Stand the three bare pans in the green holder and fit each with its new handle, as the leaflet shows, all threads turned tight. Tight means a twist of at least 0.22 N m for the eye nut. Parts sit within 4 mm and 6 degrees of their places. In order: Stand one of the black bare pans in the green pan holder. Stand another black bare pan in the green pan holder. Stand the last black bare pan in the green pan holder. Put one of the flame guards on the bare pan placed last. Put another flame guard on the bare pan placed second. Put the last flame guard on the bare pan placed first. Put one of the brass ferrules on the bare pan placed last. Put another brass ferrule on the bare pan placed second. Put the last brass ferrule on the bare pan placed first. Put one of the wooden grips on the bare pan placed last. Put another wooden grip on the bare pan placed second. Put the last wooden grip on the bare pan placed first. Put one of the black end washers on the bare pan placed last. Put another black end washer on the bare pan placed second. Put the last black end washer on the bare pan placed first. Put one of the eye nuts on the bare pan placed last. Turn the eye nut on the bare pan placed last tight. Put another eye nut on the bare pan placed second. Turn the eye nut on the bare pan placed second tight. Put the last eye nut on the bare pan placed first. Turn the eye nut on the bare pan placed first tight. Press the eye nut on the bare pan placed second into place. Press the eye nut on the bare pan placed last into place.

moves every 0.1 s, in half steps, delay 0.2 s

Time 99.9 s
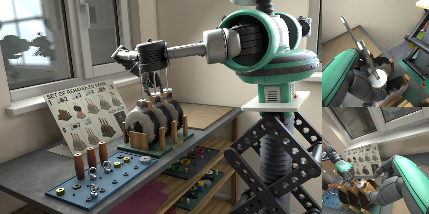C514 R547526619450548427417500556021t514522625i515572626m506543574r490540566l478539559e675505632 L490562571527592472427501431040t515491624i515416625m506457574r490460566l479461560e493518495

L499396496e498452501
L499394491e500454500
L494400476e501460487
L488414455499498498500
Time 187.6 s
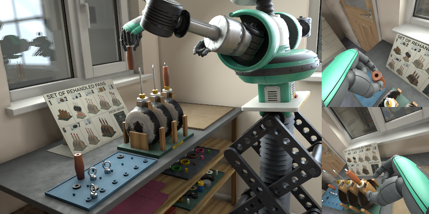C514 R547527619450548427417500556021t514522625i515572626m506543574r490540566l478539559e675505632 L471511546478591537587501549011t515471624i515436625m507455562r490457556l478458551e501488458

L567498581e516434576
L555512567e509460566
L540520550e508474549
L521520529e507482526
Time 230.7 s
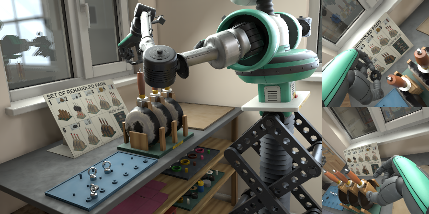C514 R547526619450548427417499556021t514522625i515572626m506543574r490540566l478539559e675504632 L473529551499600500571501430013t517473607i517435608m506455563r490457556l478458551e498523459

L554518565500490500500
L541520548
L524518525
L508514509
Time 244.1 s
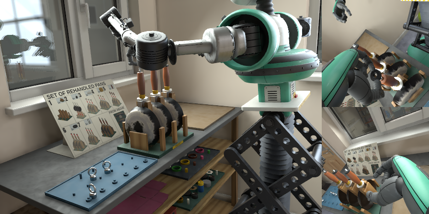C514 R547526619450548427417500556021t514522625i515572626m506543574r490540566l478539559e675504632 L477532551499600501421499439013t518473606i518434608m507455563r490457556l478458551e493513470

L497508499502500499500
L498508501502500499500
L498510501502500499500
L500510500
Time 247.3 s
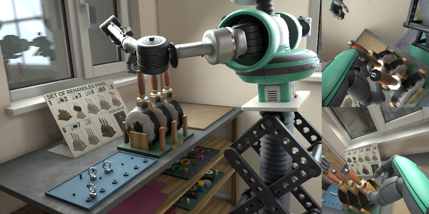C514 R547526619450548427417499556021t514522625i515572626m506543574r490540566l478539559e675504632 L477539551500600502421501439023t517479607i517427608m507456574r490460566l478461560e494516469

L500444500
L499448498
L499464498e497480509
L500482500
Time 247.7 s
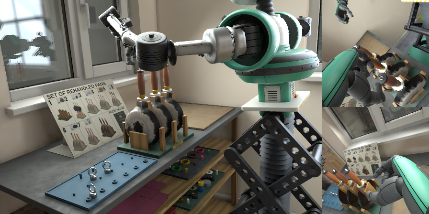C514 R547526619450548427417499556021t514522625i515572626m506543574r490540566l478539559e675504632 L477530551500600503421501439023t517479607i517427608m507456574r490460566l478461560e493513471

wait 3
Lt500500501i500499502m500500501
Lt500505508i500493510m499499512
Lt500515516i501480516m498491532
Lt501526515i503473513m499462546
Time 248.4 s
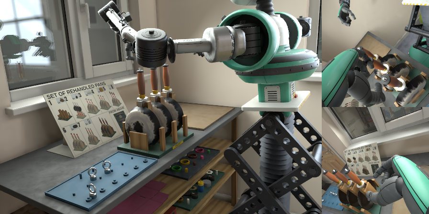C514 R547526619450548427417499556021t514522625i515572626m506543574r490540566l478539559e675504632 L477526551500600502421501439023t517479607i517427608m507456574r490460566l478461560e493511472

Lt498526507i506478505m501441536
Lt499516501i506490500m502457517
Lt498506499i504497499m501476501
Lt499503499m500489499
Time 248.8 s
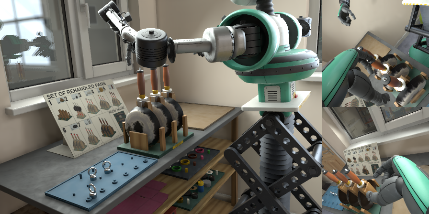C514 R547526619450548427417499556021t514522625i515572626m506543574r490540566l478539559e675504632 L477527551500600502421501439081t517504624i520397625m505421624r490460566l478461560e493511472

hold
L501498497t500494501i500501500m500504500
L495498489500494500500t500487502i500506500m500512500
L490500478500486500500t500483501i501509499m500512500
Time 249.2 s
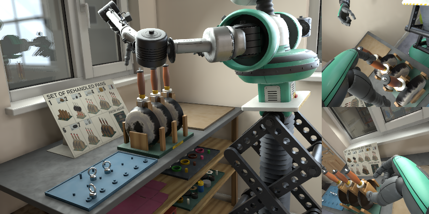C514 R547526619450548427417499556021t514522625i515572626m506543574r490540566l478539559e675504632 L477527551500600502421501439096t515512623i523398625m506394625r490460566l478461560e493511472

L483502459500476500500t500487500i501507499m500512500
L476504441500468500500t500489500i500508499m500512500
L475514435500464500500t500488500i500512500m500512500
L476528437500462500500t500487500i500513500m500512500
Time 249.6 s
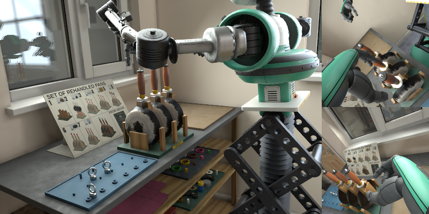C514 R547526619450547427417500556021t514522625i515572626m506543574r490540566l478539559e675504632 L475527546500600502427501432072t515495624i524408625m506408625r490460566l478461560e494511466

L477540443500462500500t500496500i500512500m500510500
L479548449499460498500t500498500i500505500m500505500
L482554454499460498500t500498500i500505500m500503500
L483558456500462500500
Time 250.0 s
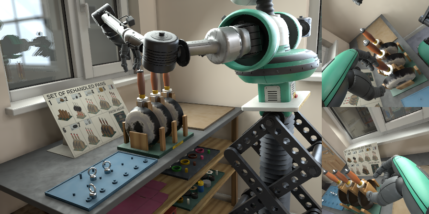C514 R547526619450548427417499556021t514522625i515572626m506543574r490540566l478539559e675504632 L469532533499600502448501414044t515482624i524422625m506424625r490460566l478461560e501513451

L483560459500462500500i500502500m500502500
L484562460500460500500t500494499i500503500m500504499r500500498l501500498
L485564462500460500500t500499500i500501500m501500500r500501500l501500500
L486564464498462501500m500499500r500500501
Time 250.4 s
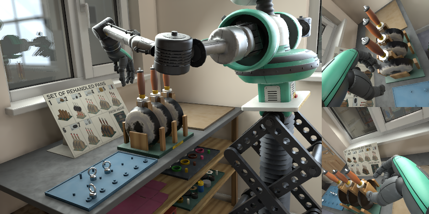C514 R547526619450548427417499556021t514522625i515572626m506543574r490540566l478539559e675504632 L465544524499600502475501403039t515480624i524427625m506427625r490460566l478461560e509513439

L484564465498462501500i500499500l500500501
L486564464500462500500
L486564464500462500500
L486564464500460500500
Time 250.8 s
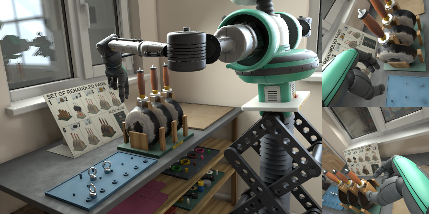C514 R547526619450548427417499556021t514522625i515572626m506543574r490540566l478539559e675504632 L462558516499600501503501400037t515479624i524428625m506427625r490460566l479461559e517512431

L487564465500460500500
L486564464500462500500
L486564464499462503500
L486562464499460503500
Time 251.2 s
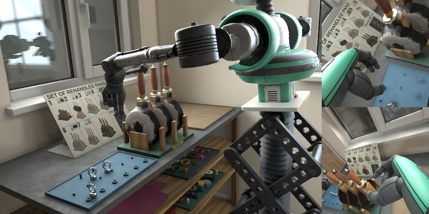C514 R547526619450548427417499556021t514522625i515572626m506543574r490540566l478539559e675504632 L458572509500600501532501405037t515479624i524427625m506427625r490460566l479461560e522509426

L487564465500460500500
L486564464500462500500
L484564465498464501500
L485564467498464501500
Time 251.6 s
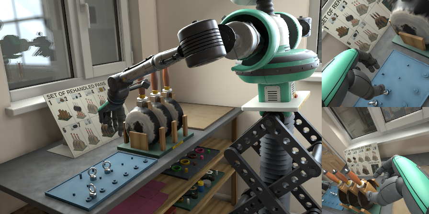C514 R547526619450548427417499556021t514522625i515572626m506543574r490540566l478539559e675504632 L455585502499600501557501418037t515479624i524427625m506427625r490460566l479461560e524508425

L489560472499472503500
L493554478499484503500
L494538487500492500500
L497522495
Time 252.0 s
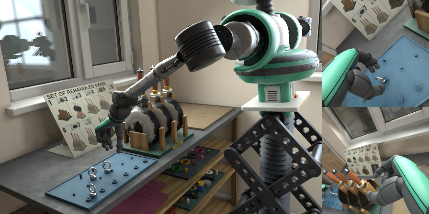C514 R547526619450548427417499556021t514522625i515572626m506543574r490540566l478539559e675504632 L452599495499600500575501434037t515479624i524427625m506427625r490460566l479461560e523510426

L499510498
hold
hold
hold
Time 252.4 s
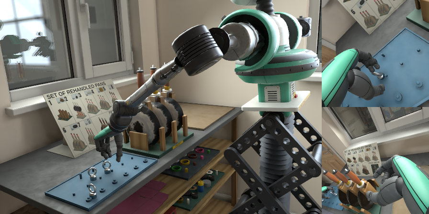C514 R547526619450548427417500556021t514522625i515572626m506543574r490540566l478539559e675504632 L452605493499600500577501437037t515479624i524427625m506427625r490460566l479461560e522512427

hold
hold
L500498500
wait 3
L485516503
L469534504
L466550506
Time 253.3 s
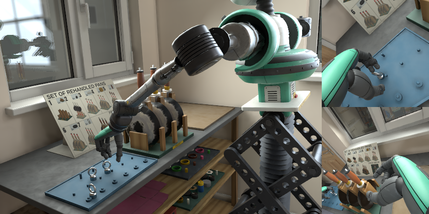C514 R547526619450548427417499556021t514522625i515572626m506543574r490540566l478539559e675504632 L452604493499600500577501437037t515479624i524427625m506427625r490460566l479461560e522512427

L473552503498502501500
L487540502
L496522501
L500508500
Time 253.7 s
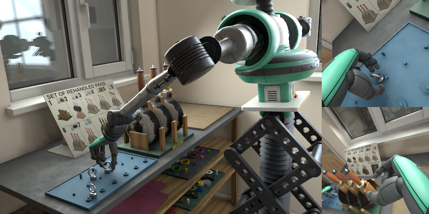C514 R547526619450548427417500556021t514522625i515572626m506543574r490540566l478539559e675504632 L446614494499600500577500436037t515479624i524427625m506427625r490460566l479461560e517519431

hold
hold
Lt500497500i500503500m500502500
L500500500t500495500i500505500m500504500
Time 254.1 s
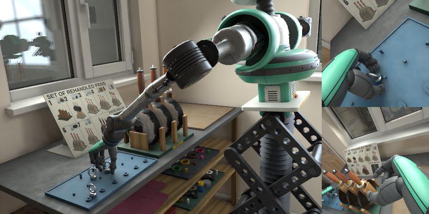C514 R547526619450548427417499556021t514522625i515572626m506543574r490540566l478539559e675504632 L445616494499600500577501436037t515479624i524427625m506427625r490460566l479461560e516521432

Lt500495500i500505500m500504500
Lt500495500i500505500m500504500
Lt500496500i500505500m500504500
Lt500496500i500505500m500504500
Lt500496500i500505500m500504500
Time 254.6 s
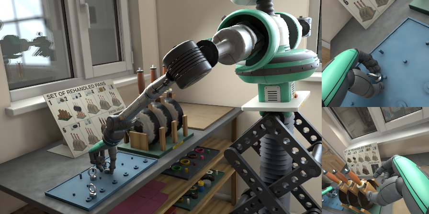C514 R547526619450548427417499556021t514522625i515572626m506543574r490540566l478539559e675504632 L445617494499600500577501436027t515474624i524433625m506431625r490460566l479461560e516521432

Lt499496500i500505500m500504500
Lt499500500i500505500m500504500
Li500500499m500504500
Li500499499m500504500
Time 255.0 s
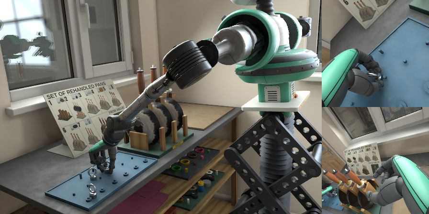C514 R547526619450548427417499556021t514522625i515572626m506543574r490540566l478539559e675504632 L445617494499600500577501436018t515470625i524438626m506437625r490460566l479461560e516521432

Lt500498500i500501500m501500500
Lt501490497i499506499m500502498r500500499l500500499
Lt502485495i498508498m500505497r500500497l501500497
Lt501487496
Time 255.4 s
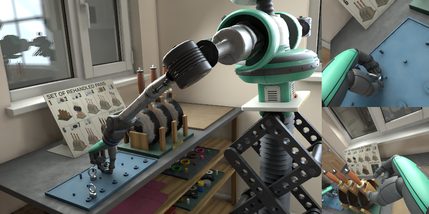C514 R547526619450548427417500556021t514522625i515572626m506543574r490540566l478539559e675504632 L445616494499600500577501436017t515471625i524439625m506440626r490460566l479461560e516521432

Lt501487497i499508498m500506498r500500497l501500497
Lt501486496i499509497m500507497r500500497l501500497
Lt501485495r500500497
Lt501484495m499508497r500500497l500500498
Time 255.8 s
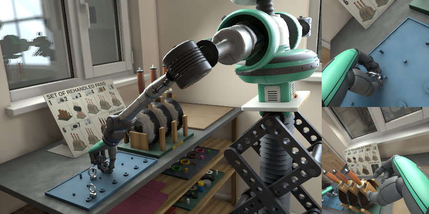C514 R547526619450548427417499556021t514522625i515572626m506543574r490540566l478539559e675504632 L445617494499600500577501436013t515468624i524440625m506439625r490460563l479461557e516521432

L500496500r500500497l500500498
L501482502t502484495i498509497
L502464503t502483495r500499498l500499498
L509436513
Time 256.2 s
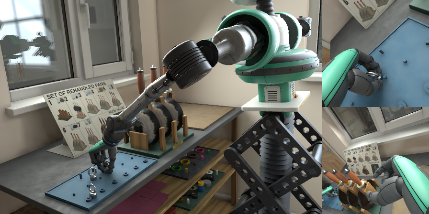C514 R547526619450548427417500556021t514522625i515572626m506543574r490540566l478539559e675504632 L445616494499600500577501436012t515468624i524441625m506440625r490460559l479461554e516520432

L514412525t502482494m500508496l500499499
L520400535t502481493i497510496m500509496r499499499l500499499
L526398543t502480493i497511496m500510496
L526398547r500499499l500499499
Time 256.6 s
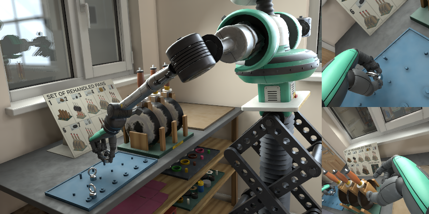C514 R547526619450548427417500556021t514522625i515572626m506543574r490540566l478539559e675504632 L447604497499600500577501436012t515467624i524441625m505440625r491459557l479460552e519515429

L526400547r500499499
L528400546m500510495l500499500
L528398546
L528398546
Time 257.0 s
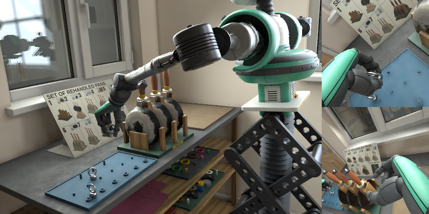C514 R547526619450548427417500556021t514522625i515572626m506543574r490540566l478539559e675504632 L452583506498600499577501436012t515467624i524441625m505440625r490458556l478459551e522510427

L526400547
L526400547
L527400549
L528402551
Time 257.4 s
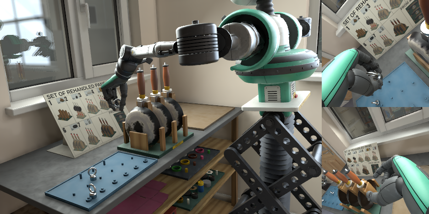C514 R547526619450548427417499556021t514522625i515572626m506543574r490540566l478539559e675504632 L458562515498600499577501436012t515467624i524441625m505440625r490458556l478458551e522509427

L532406556t501480493r500499500
L536414563e448514548
L541424571
L547436579
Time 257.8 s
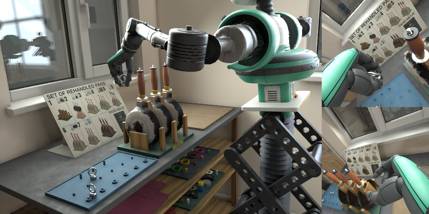C514 R547526619450548427417499556021t514522625i515572626m506543574r490540566l478539559e675504632 L464541526498600500577501436012t515467624i524441625m505440625r490458556l478458551e515512433

L549450587
L553464592
L555476595
L558488596e460494600
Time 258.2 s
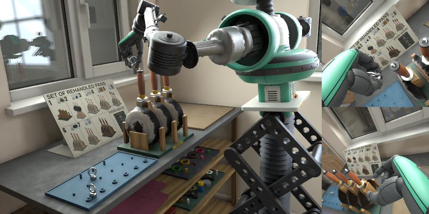C514 R547526619450548427417499556021t514522625i515572626m506543574r490540566l478539559e675504632 L474527542498600500577501436012t515467624i524441625m505440625r490457556l478458551e502514448

L559494598e468490602
L559498598e477488608
L559500598
L555500595
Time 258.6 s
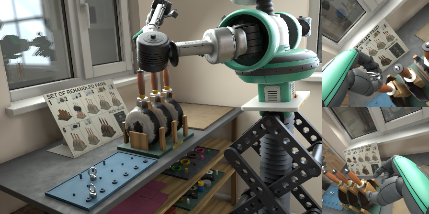C514 R547526619450548427417500556021t514522625i515572626m506543574r490540566l478539559e675504632 L486524562499600499577501436012t515467624i524441625m505440625r490457556l478458551e494513470

L553502589t500480493
L544504574
L533510555
L520512530501498502500
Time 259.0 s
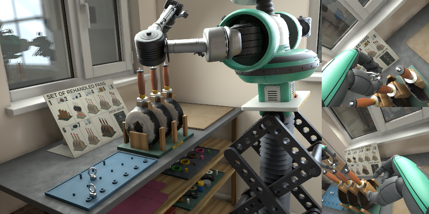C514 R547526619450548427417500556021t514522625i515572626m506543574r490540566l478539559e675504632 L498524582499600499577500436012t514467624i524441625m505440625r490457556l478458551e492511492

L508512512
L501508502
hold
hold
